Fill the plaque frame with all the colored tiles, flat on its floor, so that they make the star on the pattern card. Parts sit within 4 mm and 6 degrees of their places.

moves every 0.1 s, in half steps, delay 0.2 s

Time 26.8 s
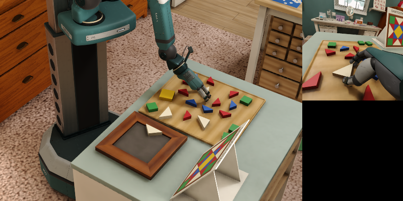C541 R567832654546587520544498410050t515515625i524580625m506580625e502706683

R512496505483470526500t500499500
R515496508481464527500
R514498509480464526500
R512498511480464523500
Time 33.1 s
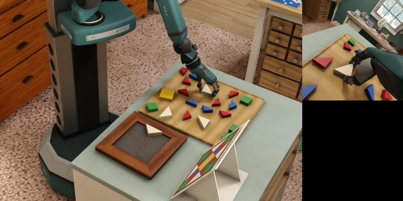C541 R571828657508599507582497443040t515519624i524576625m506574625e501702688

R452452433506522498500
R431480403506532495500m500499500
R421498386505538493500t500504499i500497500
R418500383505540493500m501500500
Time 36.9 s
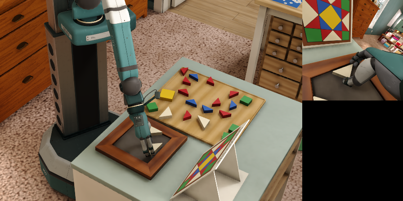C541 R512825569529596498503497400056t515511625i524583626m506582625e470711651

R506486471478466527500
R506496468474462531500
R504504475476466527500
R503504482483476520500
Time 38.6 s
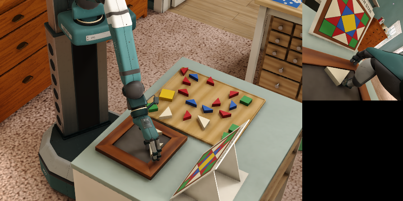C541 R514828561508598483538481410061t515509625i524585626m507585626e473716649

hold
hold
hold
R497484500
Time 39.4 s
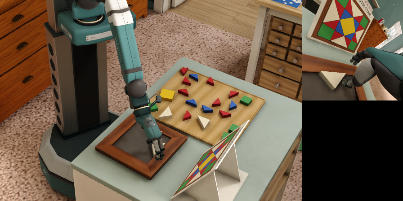C541 R515823562507598482541481411056t515511625i524583626m507582626e472712651

R531490617502468520500i500491500
R534500630501464523500t500504500i500495500m500495500
R535502631500462521500t500504500i500495500m500496500
R535502634499460523500t500502499i500498499m500498499
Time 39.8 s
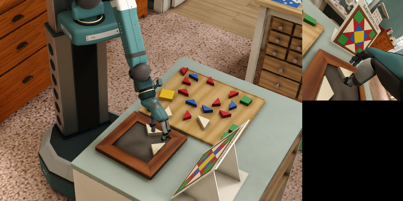C541 R520819584497598482561487421047t515515625i524577626m507577626e475701661

R535504631499460520500t500506499i499496499m500496499
R532514624500464516500t500501500i500499500m500499500
R530524610502472511500t500504500i500498500m500497500
R522528579502482506500t500499501i500501501m500501501
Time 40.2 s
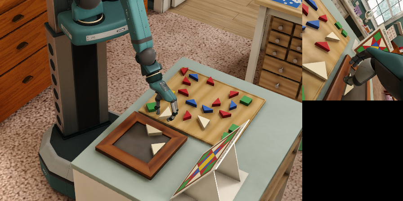C541 R526821612489597478582496443039t515520624i524574625m507574625e478694672

R515524551i500501500m500501500
R507516526502498499500t500498500i500501500
hold
R503502503
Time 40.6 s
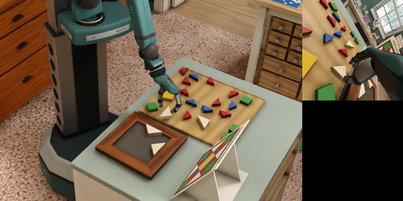C541 R529825621490597478585497448040t515519624i524575625m507575625e481695674

hold
hold
hold
R500514500
R501530502
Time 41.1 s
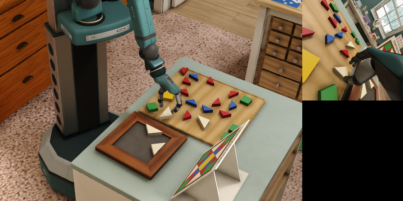C541 R529825621490597478585497448041t515519624i524575625m507575625e482695674

R501538502
R500532500t500504500i500496500m500496500
R500518500i500498500m500498500
R500508500i500497500m500497500
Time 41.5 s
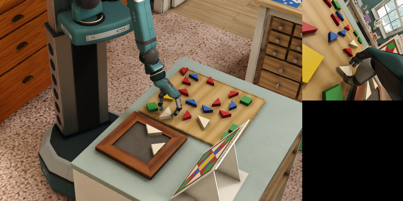C541 R529832621490597478585498448038t515520624i524573625m507573625e485699671

Rt500504500
Rt500499500i500501500m499500500
R497498497506508498500t500503500i500498500m500498500
R498498494510516494500t500499500i500499500m500499500
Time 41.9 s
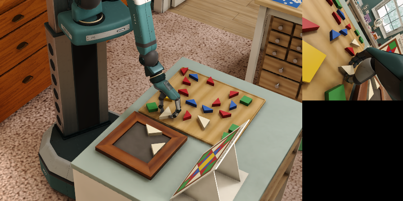C541 R529832621490597478585497448033t515523624i524571625m507572625e485700670

R496498493512520492500i500499500
R495500494512518492500t500499500
R497500497506512495500t500504500i500498500m500498500
R499500498
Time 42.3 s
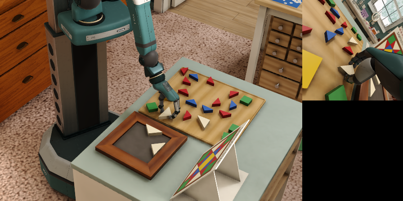C541 R528832621492599488578498437033t515523624i524571625m506571625e484700670

hold
Rt500504499i500498499m500498499
Rt500504499i500497499
Rt500505499m500497499
hold
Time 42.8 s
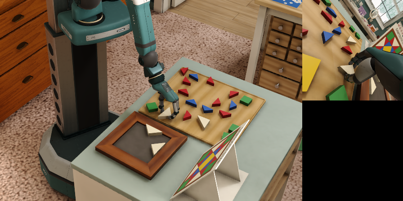C541 R528832621493599488577498436030t515525624i524570625m506569625e484700669

hold
R500484500
R499466498t500505499
R491444492i499497500
R479434482497502503500
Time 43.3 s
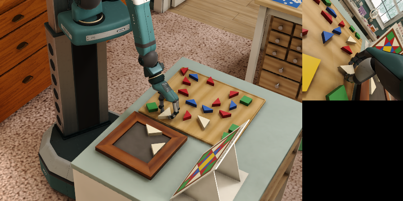C541 R528829620493599488577498436029t515525624i524569625m506569625e483698671

R453452456492502507500
R428480430489504509500t501506499
R412496415485506510500
R409500412485504510500
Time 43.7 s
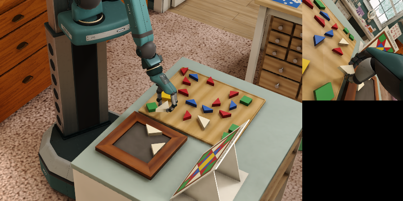C541 R520820612489598483576497435029t515525624i524569625m506569625e475692673

R412504418486504512500
R420510424489504512500t500506499
R439514442492502509500
R460512463495502507500
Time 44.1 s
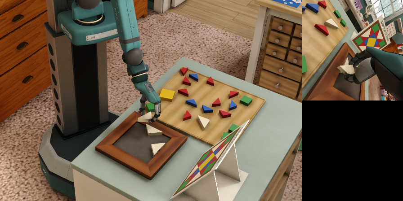C541 R504820597482595476574497433029t515525624i524569625m506569625e469695665

R479506482
hold
hold
hold
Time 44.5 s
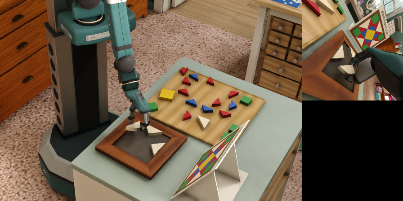C541 R497822590478594474574498432029t515525624i524569625m506569625e467696663

R500512500
R500524500
R500530500
R499528498t500505499
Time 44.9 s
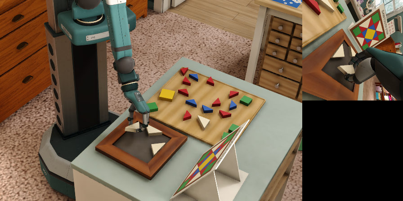C541 R497824590478594473574498432029t515525624i524569625m506569625e468698661

R500526500t500502500i500499500m500499500
R500520500t500499500i500501500m500501500
Rt500497500i500503500m500503500
Rt500496500i500504500m500504500
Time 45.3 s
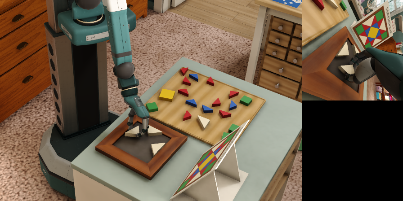C541 R497830590478594474574498432030t515524625i524570626m506570625e469701658

R500500500
Rm500501500
hold
R498498501
R498482501
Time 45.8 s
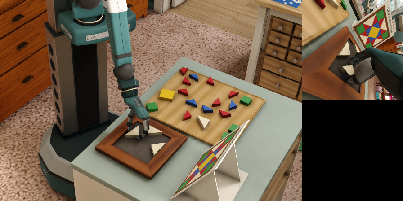C541 R497830590478594473574498432038t515521624i524574626m506573625e469702658

R502466499500502497500t500494500i500505500m500505500
R512464487502516485500t500488500i500512500m500512500
R526474475505530472500
R535488464507540459500
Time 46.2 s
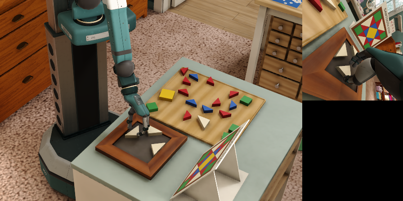C541 R498825589481595475571495429047t515516625i524578626m506578625e468699660

R536496463507542457500
R529500469505534463500
R521500479503524473500
R511500488502514485500
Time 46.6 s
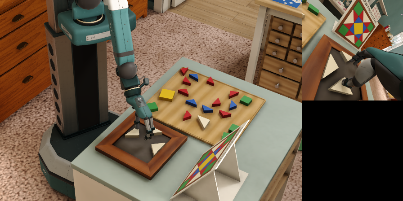C541 R506824583502598482546483413061t515509625i524585626m506585625e469702658

R505500496
R500500500499500498500
hold
hold
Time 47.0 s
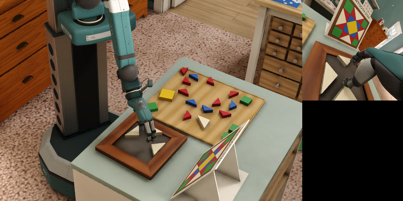C541 R507823581508598483539481410061t515509625i524585626m506585625e470703657

R500508506
R499518511
R498522510
R497522505
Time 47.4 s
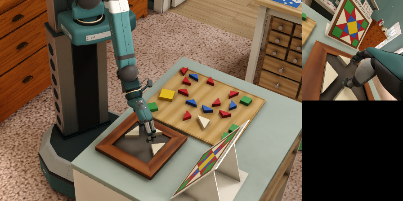C541 R507826583508598483540481410061t515509625i524585626m506585625e470703657

R490514498500502500500
R483506493
R476500491500504500500
R472498495500506500500
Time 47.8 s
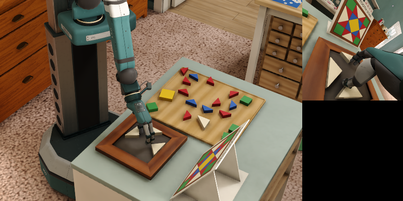C541 R506828582508598482539481410061t515509625i524585626m506585625e470705655

R475498498
R480500502
R489500502500502500500
R496500501
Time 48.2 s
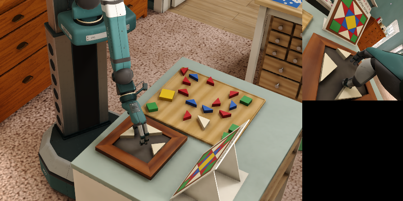C541 R501828582507598482536481409061t515509625i524585626m506585625e468704655

hold
hold
R503484500
R508468503500498500500
R530458513500494500500
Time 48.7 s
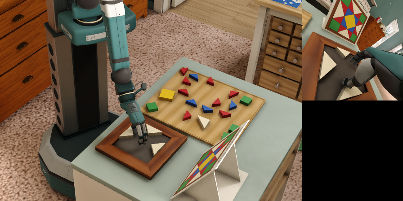C541 R500827582507598482536481409061t515509625i524585626m506585625e467704656

R555458526500488500500
R585472540501480502500
R609488551500476503500
R621500556500474500500
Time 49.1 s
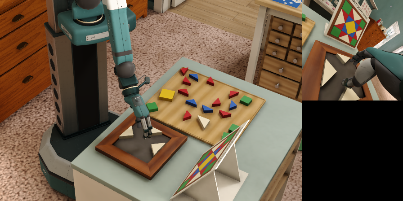C541 R508820585508598482541481411061t515509625i524585626m506585625e470699662

R624500556500474500500
R624500556500474500500
R624500559498474501500
R624500559498474501500
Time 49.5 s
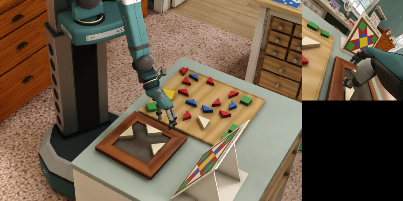C541 R535819598510598484559481421061t515509625i524585626m506585625e480700666

R621502559500476500500
R611516554502480499500
R599528546500484497500
R573532534502490496500
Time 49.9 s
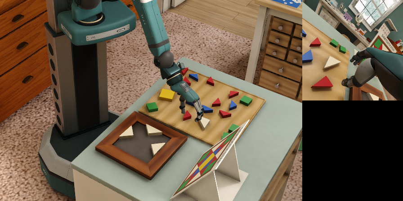C541 R556820608512598486570482431061t515509625i524585626m506585625e491704671

R544526523
R519516513502498499500
R507506505
hold
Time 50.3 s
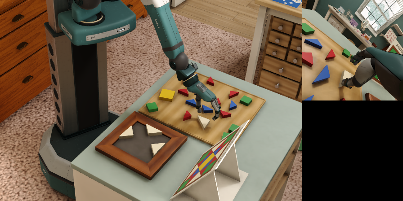C541 R569826614514598488574481436061t515509625i524585626m506585625e497710671

hold
R500508500
R500516500
R500522500
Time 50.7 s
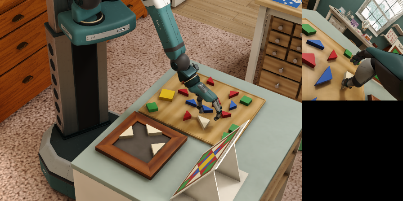C541 R569826614514598488575481436061t515509625i524585626m506585625e497710671

R499520498
R492514494499502498500
R484504488499504498500
R479500482500506500500
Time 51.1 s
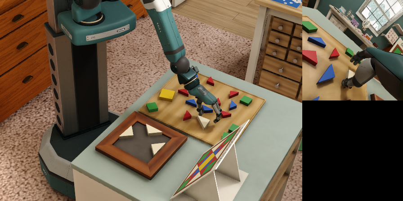C541 R569830614514598487574481436061t515509625i524585626m506585625e498713670

R479498479500506500500
R480500475500506500500
R482500473500506500500
R485500471
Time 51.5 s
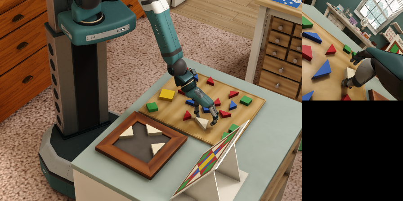C541 R565830610514598487572481433061t515509625i524585626m506585625e496712668

R488500471500504500500
R489500470500504500500
R491500468500504500500
R496500469500504500500
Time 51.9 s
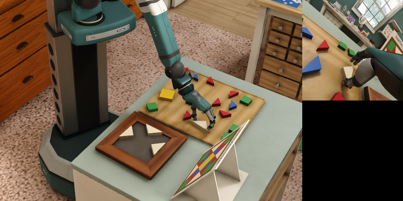C541 R562830604514598487569481430061t515509625i524585626m506585625e495714666

R498500470500504500500
R499498474
R500498482500502500500
R502500490
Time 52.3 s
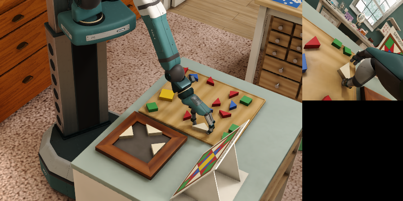C541 R562830598513598486568481429061t515509625i524585626m506585625e494716663

hold
hold
hold
R498486501
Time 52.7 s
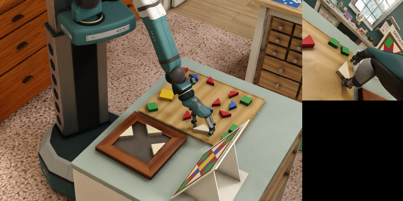C541 R562830597513598486567481428061t515509625i524585626m506585625e494716663

R498474504503500500500t500503500i500496500m500496500
R508464509512504505500t500506500i500498500m500498500
R516468512525506510500t500503500i500496500m500497500
R520484514525506510500t500504500i500499500
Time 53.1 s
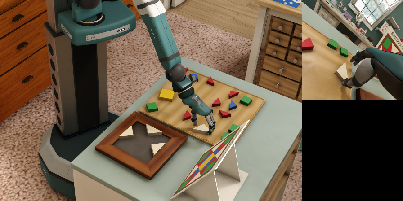C541 R562826598512599489567484427057t515511625i524583626m506583625e494713664

R518500514517506507500t500499500i499500500m500499500
R511506509508502503500i500499500
hold
Ri500499500
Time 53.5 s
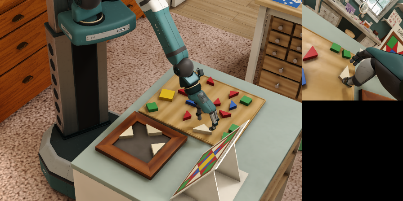C541 R565825601506600502564498424054t515513625i524582626m506582625e495714665

hold
R501504502
R503516500
R503528500
R502534499
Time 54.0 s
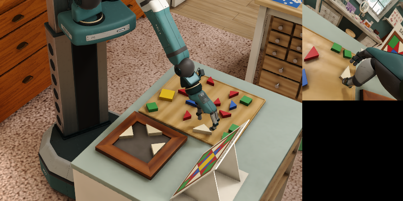C541 R566826601506600502565498424054t515512625i524581626m506582625e495715665

R500532500t500504500i500496500m500496500
R500520500i500498500m500498500
Ri500497500m500497500
R500500500t500503500i500498500m500498500
